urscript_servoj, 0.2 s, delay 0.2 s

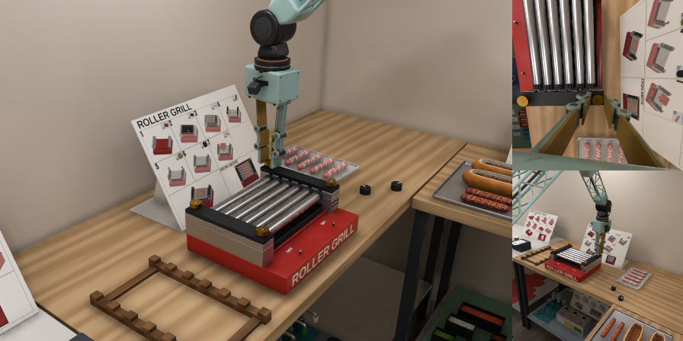R joints 0 49 86 0 45 -81, 913 5 145, 0 0 -100, 99 -16 0, 34. Torso joints 178. Base. Camera 195 1043 688, 54 -73 -42, -80 -60 1
servoj([-0.0047, 0.8484, 1.5020, 0.0030, 0.7924, -1.4106])
rq_move(206)
set_torso([0.178])
set_base([0.000, 0.000, 0.0000])

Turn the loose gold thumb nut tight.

servoj([-0.0051, 0.8500, 1.4978, 0.0010, 0.7964, -2.0893])
